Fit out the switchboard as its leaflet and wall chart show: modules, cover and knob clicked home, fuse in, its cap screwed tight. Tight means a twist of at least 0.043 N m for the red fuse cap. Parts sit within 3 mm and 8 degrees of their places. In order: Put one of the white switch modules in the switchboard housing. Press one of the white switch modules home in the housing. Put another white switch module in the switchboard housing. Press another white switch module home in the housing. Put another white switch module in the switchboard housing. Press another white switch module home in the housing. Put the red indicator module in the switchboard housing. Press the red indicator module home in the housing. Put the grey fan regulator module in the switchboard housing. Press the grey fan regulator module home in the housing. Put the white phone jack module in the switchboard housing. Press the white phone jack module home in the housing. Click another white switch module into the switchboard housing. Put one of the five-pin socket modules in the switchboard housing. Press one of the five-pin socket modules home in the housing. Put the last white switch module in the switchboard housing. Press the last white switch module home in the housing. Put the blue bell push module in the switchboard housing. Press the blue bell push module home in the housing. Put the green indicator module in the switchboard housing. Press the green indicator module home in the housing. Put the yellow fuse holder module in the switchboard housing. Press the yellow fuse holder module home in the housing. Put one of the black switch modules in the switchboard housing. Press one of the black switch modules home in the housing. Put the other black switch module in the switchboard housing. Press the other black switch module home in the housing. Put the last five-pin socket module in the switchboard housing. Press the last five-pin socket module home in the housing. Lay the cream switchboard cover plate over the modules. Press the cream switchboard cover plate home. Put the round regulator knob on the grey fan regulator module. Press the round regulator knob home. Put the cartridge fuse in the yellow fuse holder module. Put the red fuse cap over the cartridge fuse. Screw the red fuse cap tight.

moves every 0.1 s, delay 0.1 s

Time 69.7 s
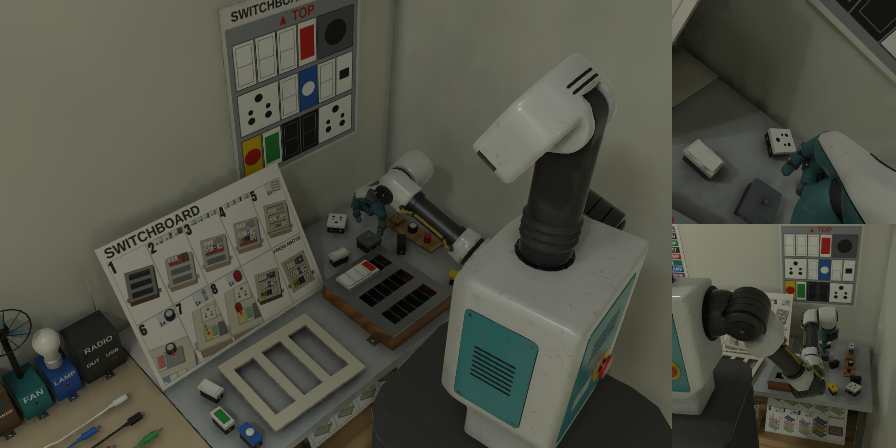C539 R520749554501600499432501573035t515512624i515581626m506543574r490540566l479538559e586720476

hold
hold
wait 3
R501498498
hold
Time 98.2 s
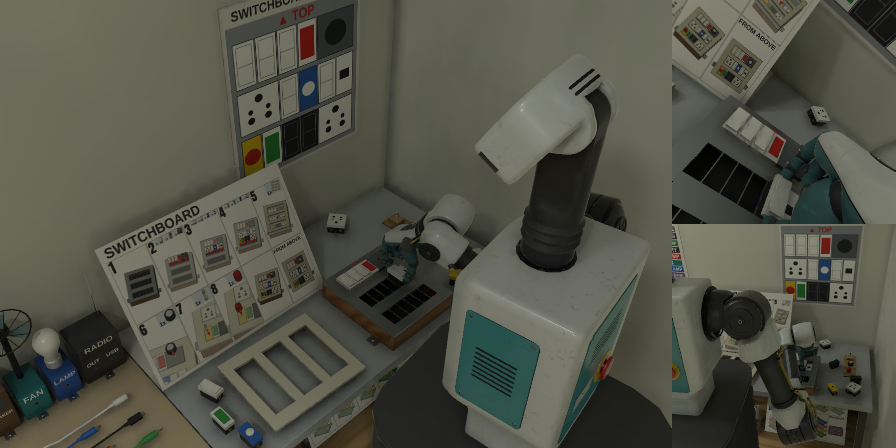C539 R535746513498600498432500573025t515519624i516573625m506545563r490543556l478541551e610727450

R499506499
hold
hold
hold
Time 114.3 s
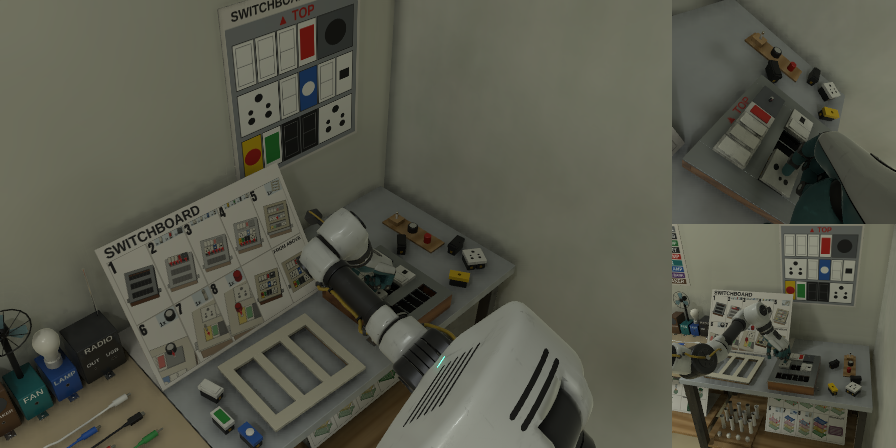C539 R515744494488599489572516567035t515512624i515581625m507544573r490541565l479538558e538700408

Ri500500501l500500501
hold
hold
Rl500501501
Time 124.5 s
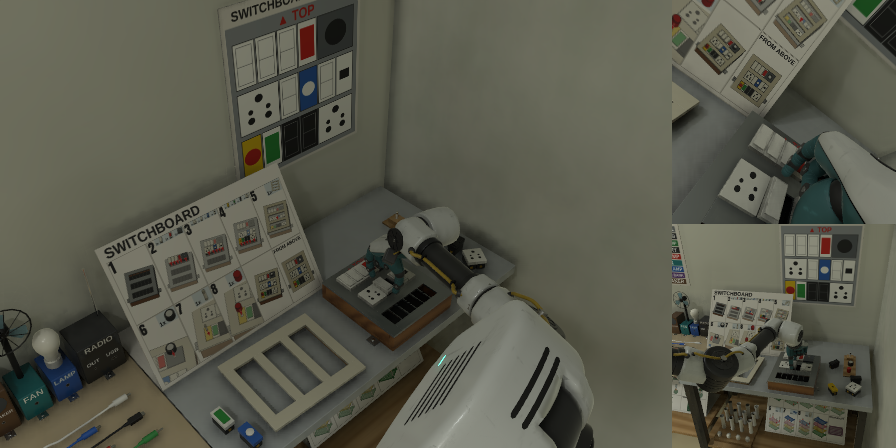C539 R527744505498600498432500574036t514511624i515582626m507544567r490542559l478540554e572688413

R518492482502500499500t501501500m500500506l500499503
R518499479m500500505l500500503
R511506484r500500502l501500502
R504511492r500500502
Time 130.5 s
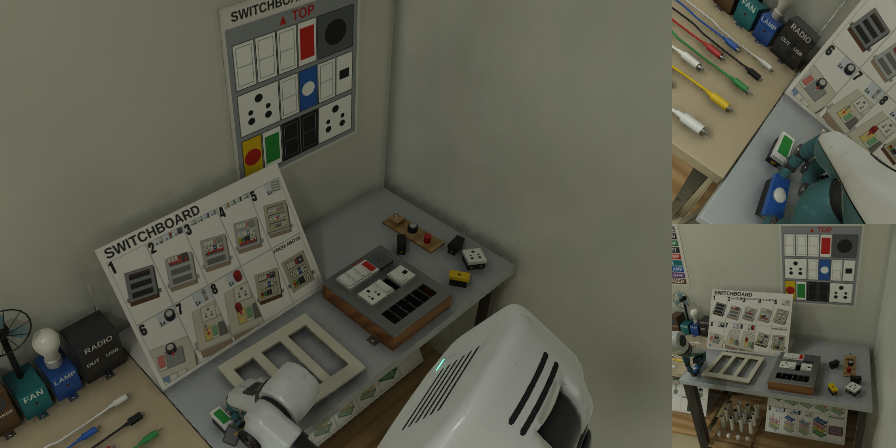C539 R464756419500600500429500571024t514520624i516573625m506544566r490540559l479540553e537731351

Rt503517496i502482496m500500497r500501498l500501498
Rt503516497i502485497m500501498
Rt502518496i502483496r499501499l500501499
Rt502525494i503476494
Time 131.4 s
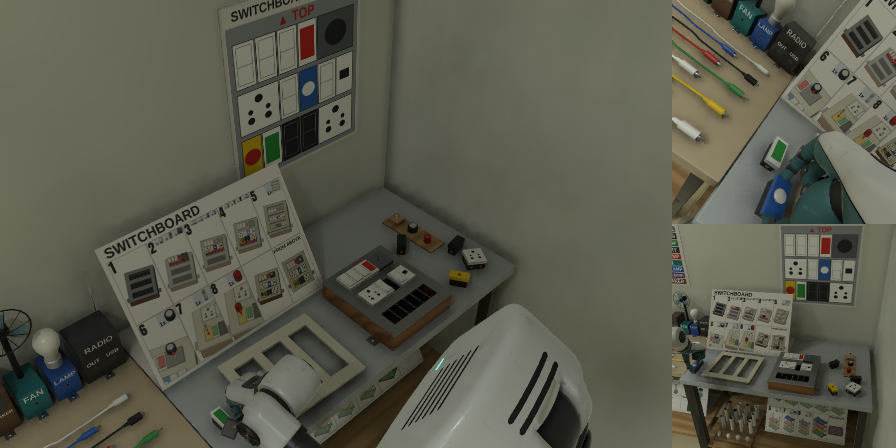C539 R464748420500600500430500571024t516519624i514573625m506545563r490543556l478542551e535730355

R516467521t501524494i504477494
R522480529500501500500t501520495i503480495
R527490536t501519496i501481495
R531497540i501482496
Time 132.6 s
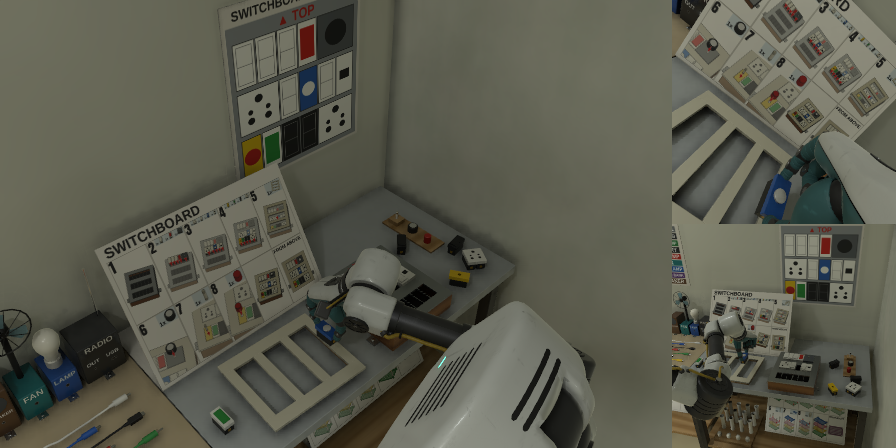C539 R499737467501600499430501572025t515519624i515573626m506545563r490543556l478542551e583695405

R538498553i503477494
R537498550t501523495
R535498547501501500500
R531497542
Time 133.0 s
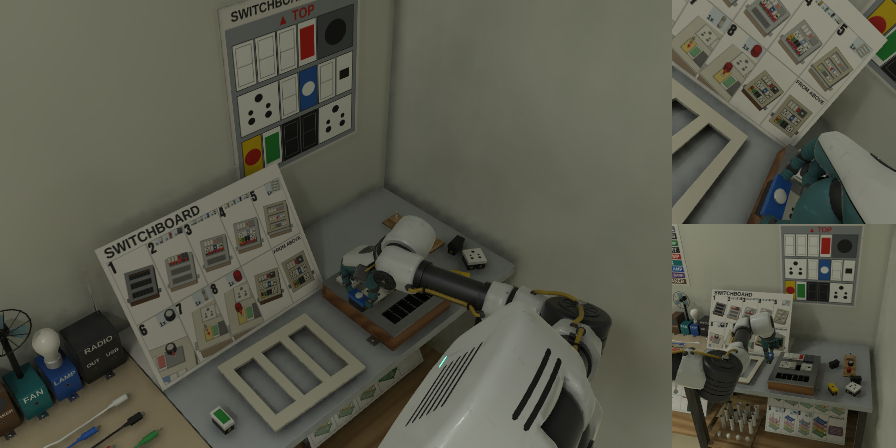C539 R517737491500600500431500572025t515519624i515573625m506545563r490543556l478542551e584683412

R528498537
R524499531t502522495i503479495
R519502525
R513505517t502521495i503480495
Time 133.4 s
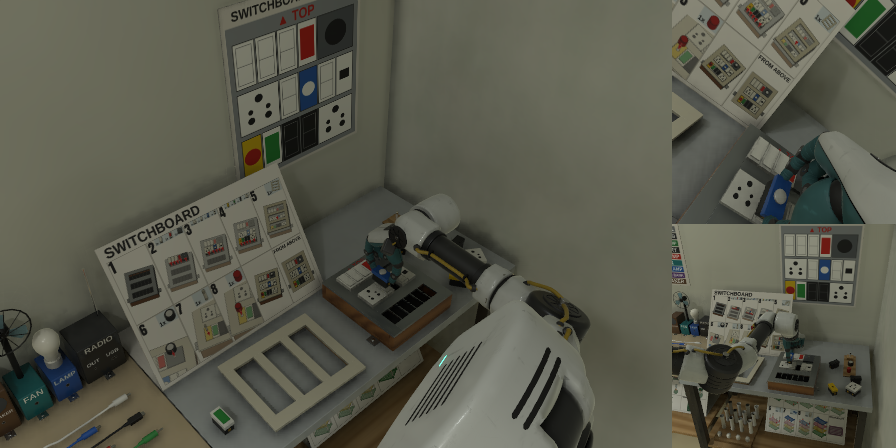C539 R527737504499600500432500573025t515519624i515573625m506545563r490543556l478542551e577684414

R507509508
R503507502t502522495i502479495
R501502499t502525494i502476493
Rt502526494i502475493
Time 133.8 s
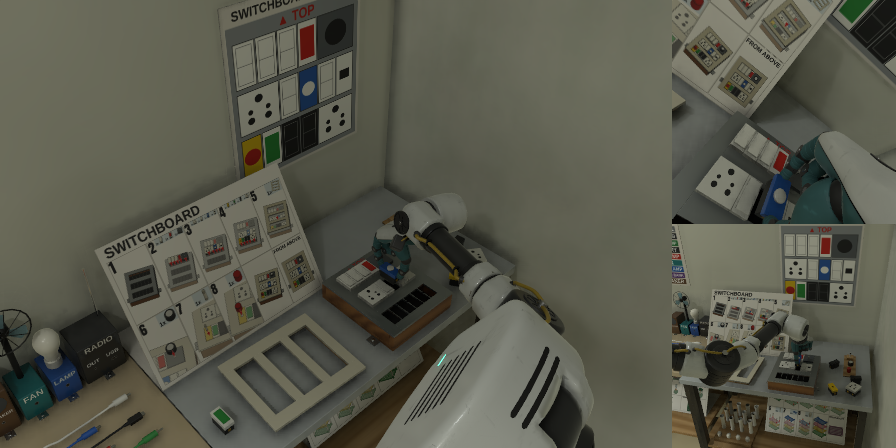C539 R530740510500600500431500573025t515519624i516573625m506545563r490543556l478542551e570686415

hold
Rt502524494i504476494
Rt502523494i504478494
Rt502521495i504479495
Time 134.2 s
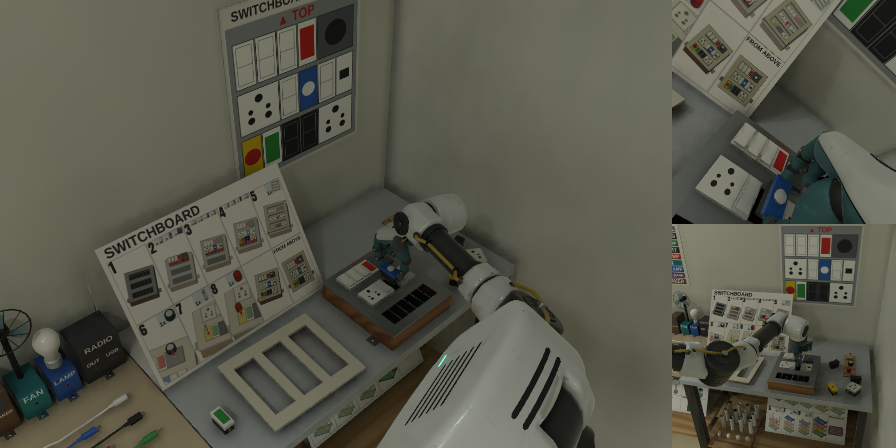C539 R530741510500600500432500573025t515519624i514573625m506545563r490543556l478542551e570686415

R501497497t501520495i502480495
hold
R501497497t502522495i502479495
hold
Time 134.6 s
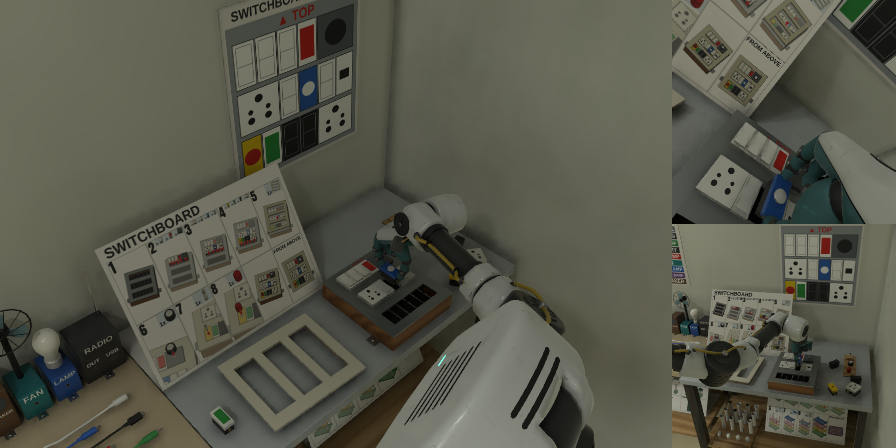C539 R530741509500600500432500573025t515519624i514573625m506545563r490543556l478542551e570686415

hold
hold
R500499497499500500500
R501500497498501501500
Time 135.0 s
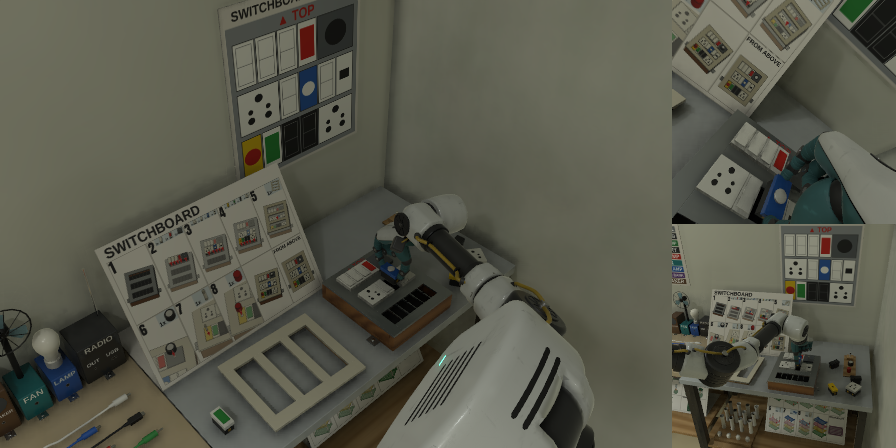C539 R530741509500600500432500573025t515519624i515573625m506545563r490543556l478542551e570686415

R500502497
R501504497499500501500
R500504497
R500504498
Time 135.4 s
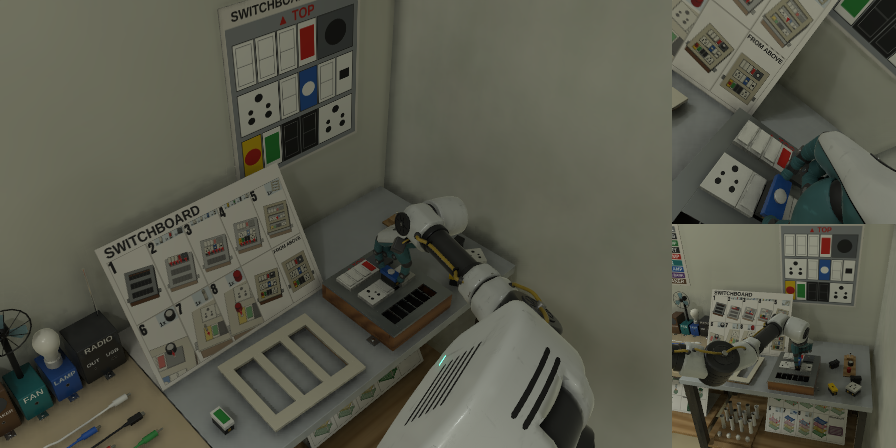C539 R531743509499600498432501573025t515519624i515573625m506545563r490543556l478542551e569687415

R500504498
R500504498
R500504498
R500504497
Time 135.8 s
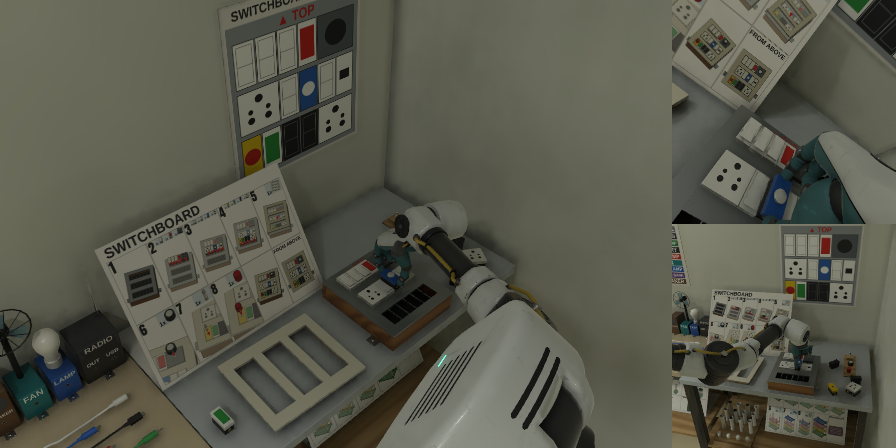C539 R531745509498600498432501573025t515519624i515573625m506545563r490543556l478542551e568687415

R500504497
R501504497
R500504497
hold
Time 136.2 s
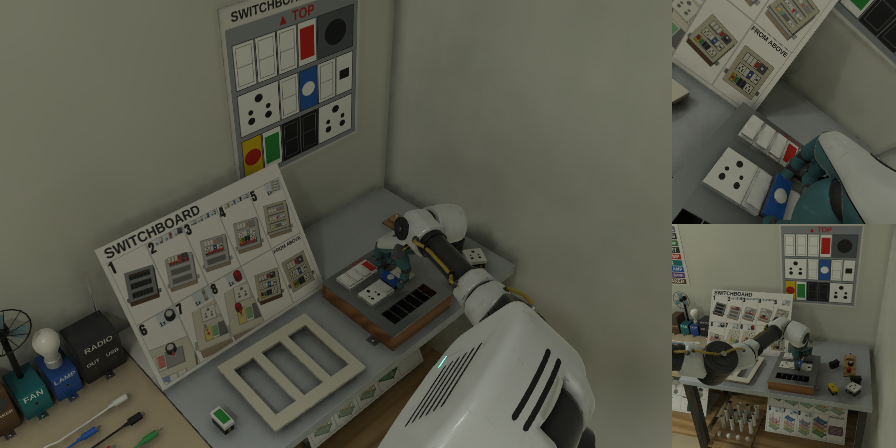C539 R531746509498600498432500573025t515519624i515573625m506545563r490543556l478542551e566688415

R500502498t501523495i503478494
hold
hold
R500498497t502519496i503482496
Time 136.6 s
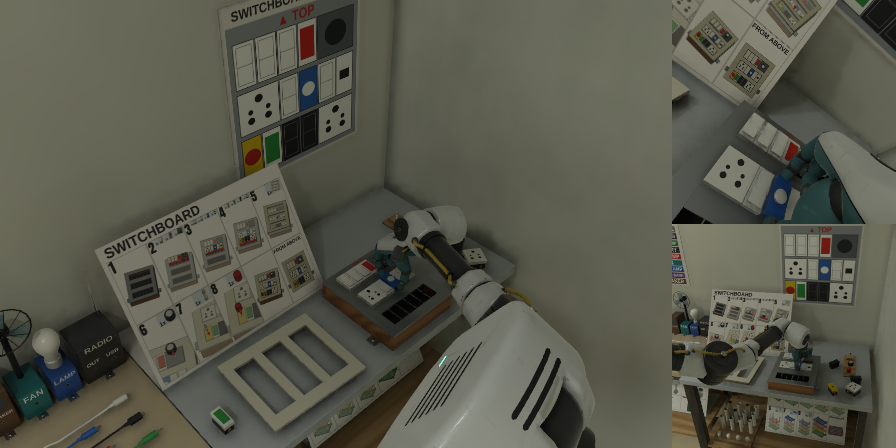C539 R531748509498600498432500573025t514519624i515573625m506545563r490543556l478542551e566688415

R500497497t501507499i501493499
R500496498t500499500i500501500
R500493498t500497500i499503500
R500485498t500495500i500504500
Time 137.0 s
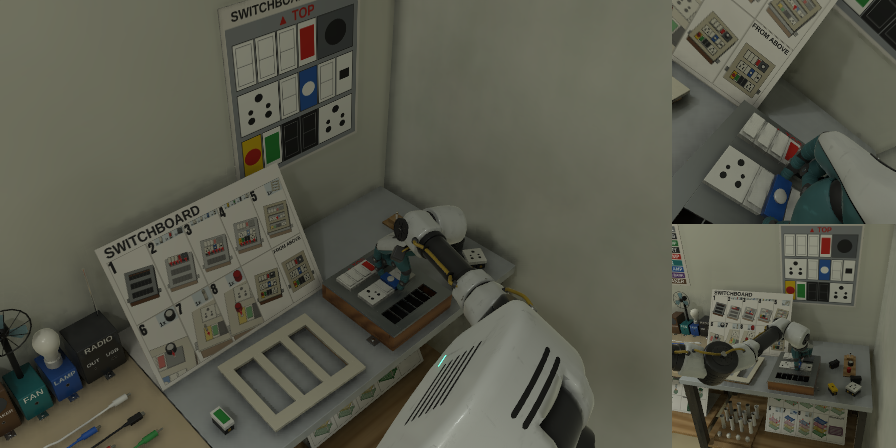C539 R530747509499600498432501573028t514517624i515576625m506545563r490543556l478542551e566688415

R501479497t501509499i501492499m500499511r500497510l501497509
R501483497t503528493i504473493m500499509r500497508l501497507
R501493498501500500500t505543485i506459484m500500503r500499503l501499503
Rt500499502i499501502m500500503r500500503l500500502
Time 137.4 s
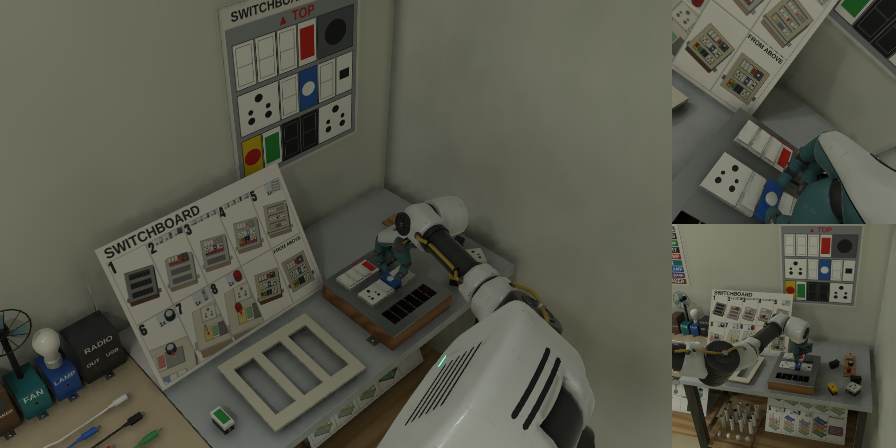C539 R531742509499600498432500573000t517541619i518551619m506544571r490540563l479539557e569686415

R500500499t498488506i497514507
R500500498500500499500t500502500i500498500m500500502r500500501l500500501
Rt499496501i499504501m500500501r500500501l500500501
R501499498501500499500m500500501
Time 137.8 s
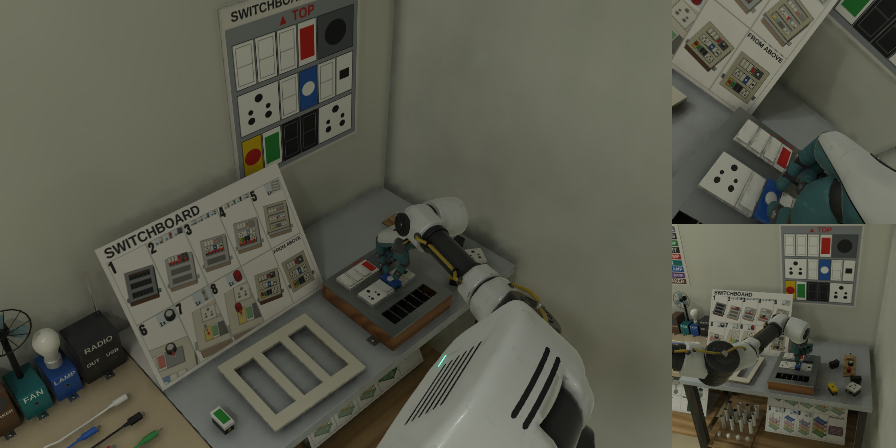C539 R531743509499600499432501573000t516536622i517557623m506544573r490540565l479539559e569687415

hold
R501499498t500497501
R500500498
R500505498
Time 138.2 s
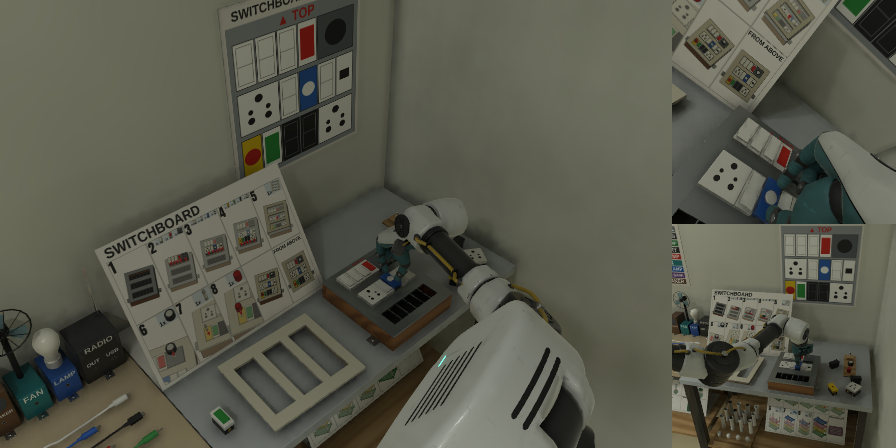C539 R531743509500600499432500573010t515529624i515564626m506544574r490540566l479539560e569687415

R500510498
R500511498
R500510497
R500510497
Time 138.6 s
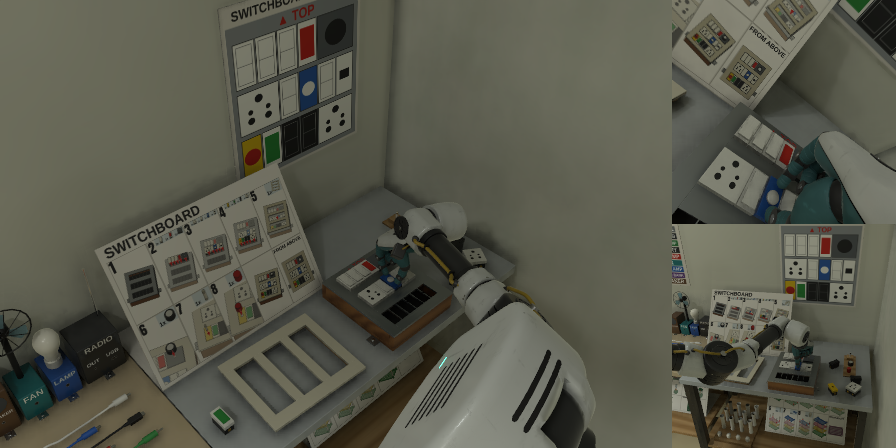C539 R531745510499600500432500573011t515528625i515564625m506544574r490540566l479539560e566688415

hold
Rt500501500
hold
Ri499502500
R499500496t500489500i499515500
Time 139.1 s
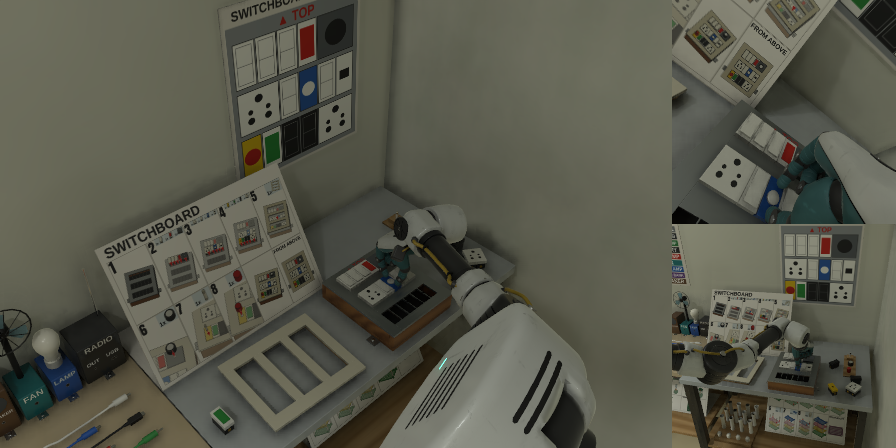C539 R531747510500600500432500573011t515528625i515564625m506544574r490540566l479539560e565688415

R499493496t501481499i500523499
R495486493t501478499i500524499
R490480488500500501500t500491500i500508500
R482483479498500502500t499500500i500497500
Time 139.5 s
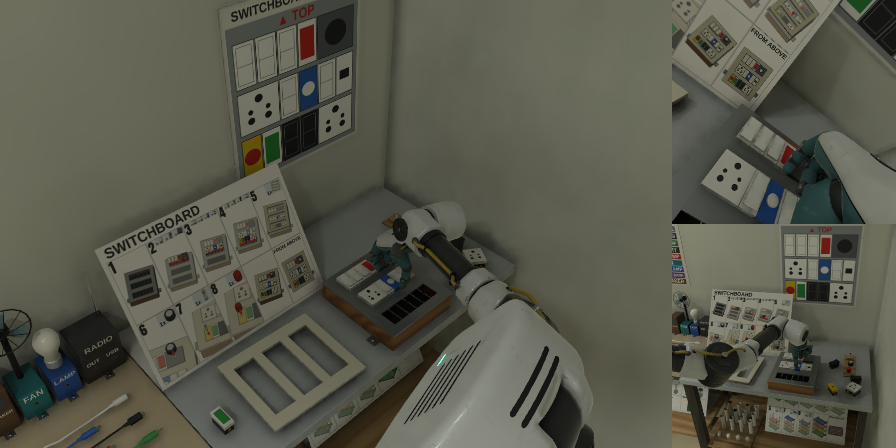C539 R530744508500600499432500573041t515509624i515587625m506544574r490540566l479539560e568688415

R477490473497500503500t500504501i500494501
R471496468496500504500
R467498465496500505500t500501500
R462498461496499505500
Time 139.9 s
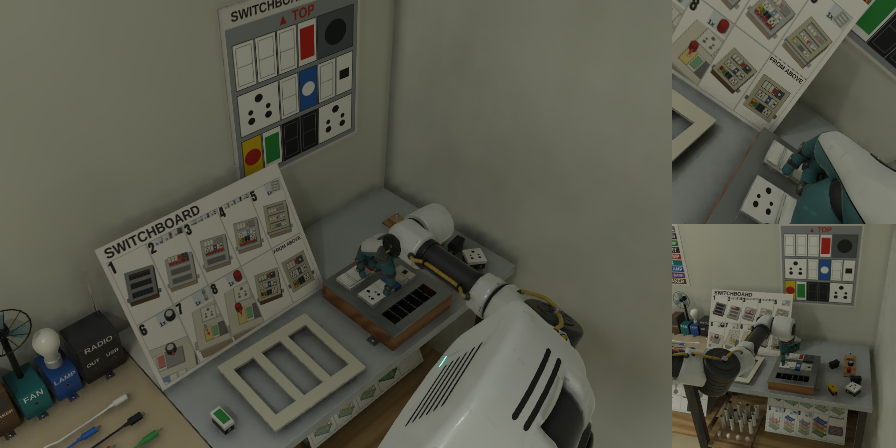C539 R520741498496600495432500573036t515512625i515582626m506544574r490540566l479539560e576688412

R459499457495499505500
R456499455494499505500
R454498453494500506500
R452498451494500506500
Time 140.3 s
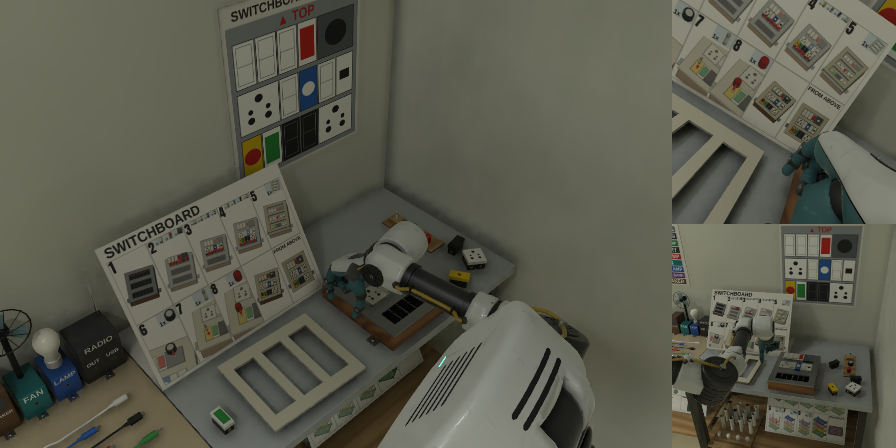C539 R503741481489599489431500573035t515512624i515582626m506544574r490540566l479539560e579691409

R452499451494499506500
R452499451494499506500
R452499451494499506500
R453499452495499506500
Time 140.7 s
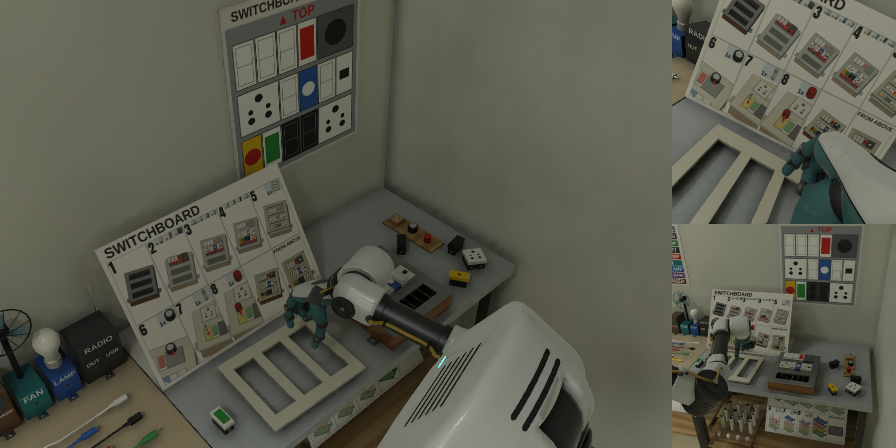C539 R483741462481596481431500572035t515512624i515582626m506544574r490540566l479539560e572703403

R455499455495499506500
R458499457495500505500
R460498460495500505500
R464499463495500504500
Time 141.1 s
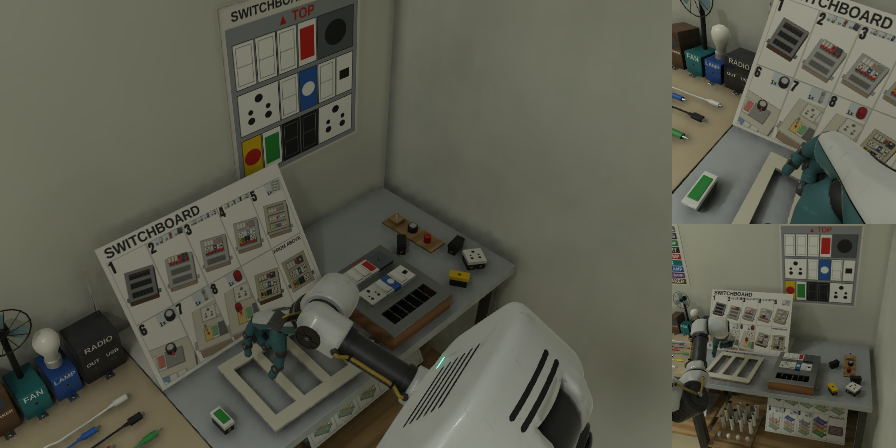C539 R465741444474593474430500572035t515512624i515582626m506544574r490540566l479539560e558716392

R468499466496499504500
R473503471497499503500
R478510477498500503500
R485517484498500502500
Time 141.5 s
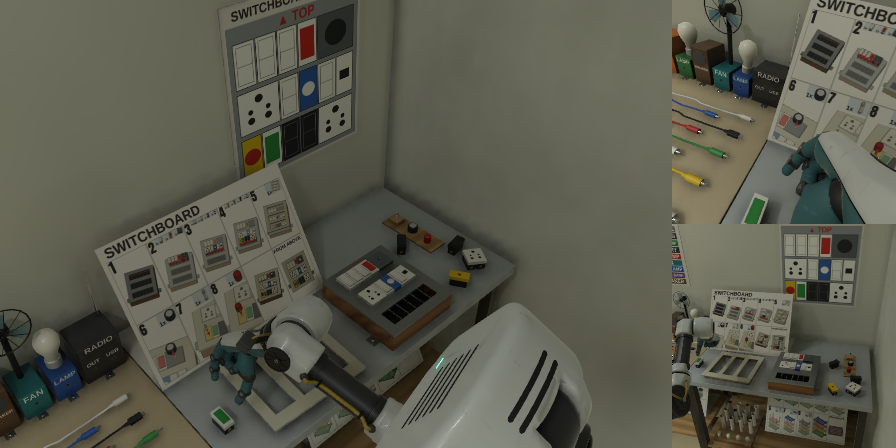C539 R452742432469590469430500571035t515512624i515582626m506544574r490540566l479539560e545723382

R493520492
R499516497
hold
hold
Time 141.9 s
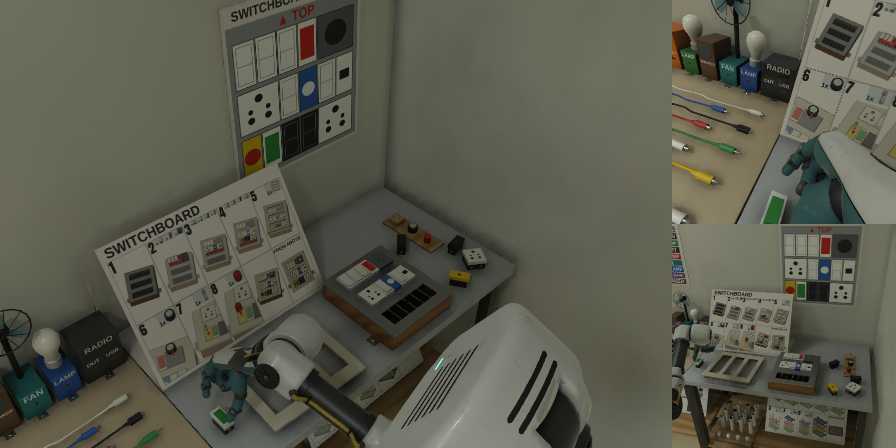C539 R450749429468589468430501571035t515512624i515582626m506544574r490540566l479539560e542725376

hold
R499498498
hold
R500500498
R502503498
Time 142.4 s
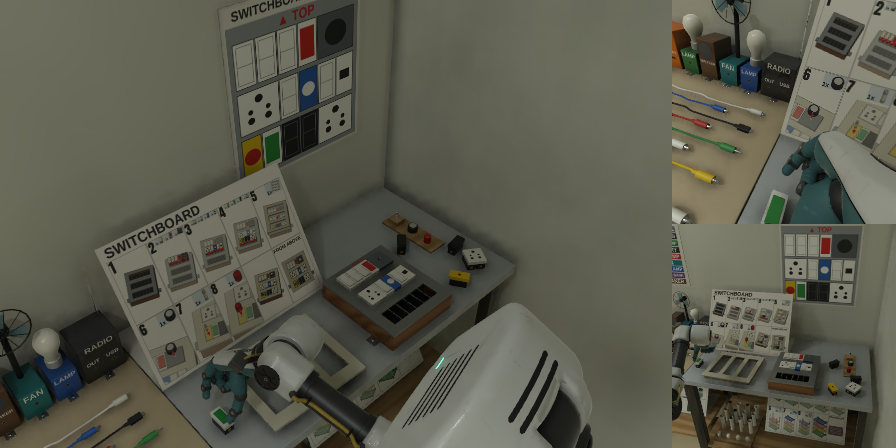C539 R449749429468589468430500571035t515512624i515582626m506544574r490540566l479539560e542725376

R503507497
R502510498
R501511498
R500509499
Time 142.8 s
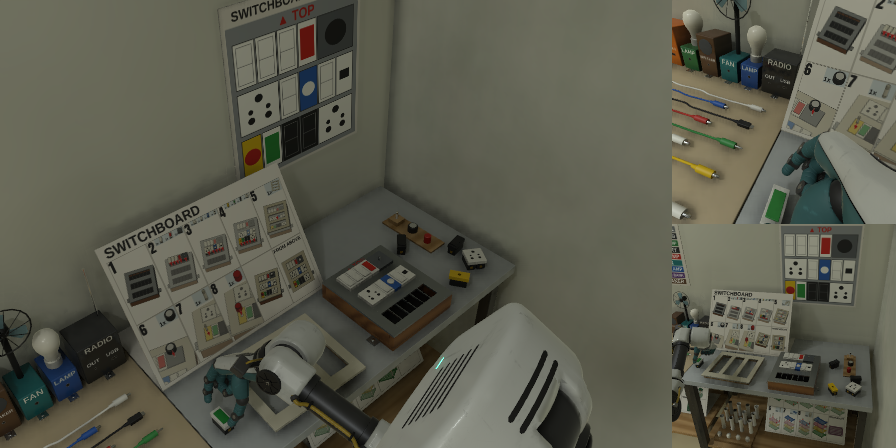C539 R450752428468589468430500571035t515512624i515582626m506544574r490540566l479539560e543726375

R500506499t500510500i500490500
R500503499t501511499i501489499m500500499r500500499l500500499
R500501499t500503500i500497500m499500500r499500500l501500500
Rt501505499i501492499
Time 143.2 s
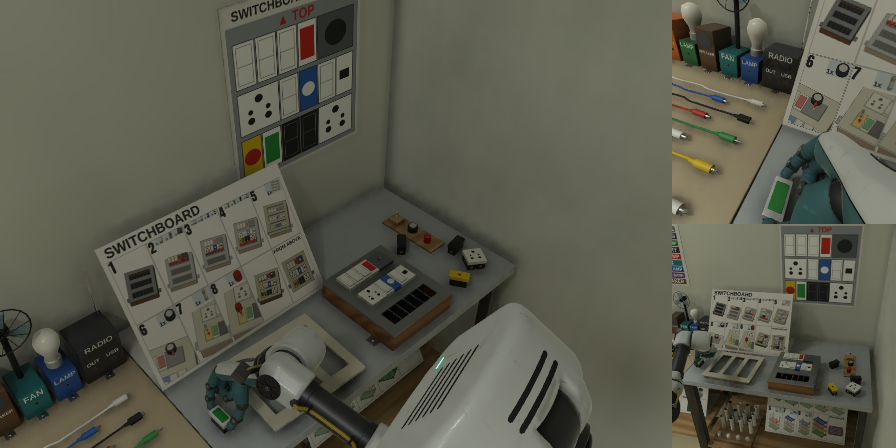C539 R450756428468589468430500571026t515518624i515575625m506544574r490540566l479539559e543726374

Rt502524494i503474493m500500498r500500498l500500498
Rt504540486i506459484m501500497r500500497l500500497
Rt504544482i506456480m501500497
Rm500500497r500500497l501501497
Rt503539486i506460484m500500497r500500497
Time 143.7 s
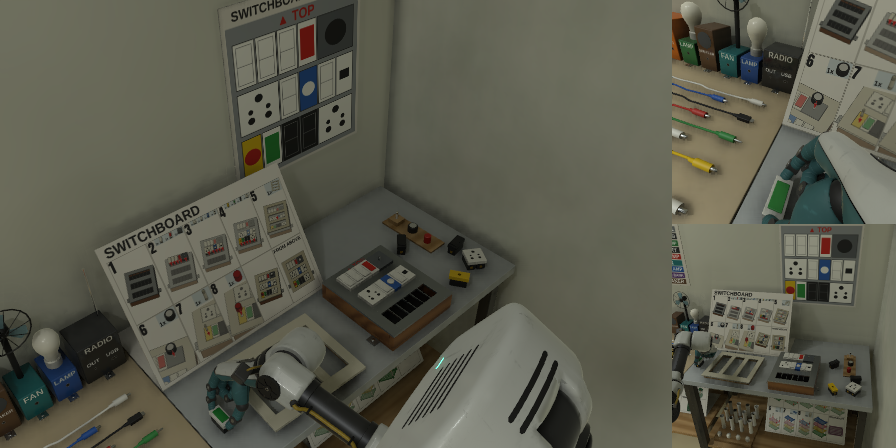C539 R450756428468589468430500571023t515520624i515573625m507544571r490540563l479539557e543726374

Rt503534489i504464487m500500497l501501498
Rt503528492i503469490m500500497r500501497l500500498
R500499500t503523494i500475493m500500497l500500498
Rt503519496i498478494m500500497r500501497l500500498
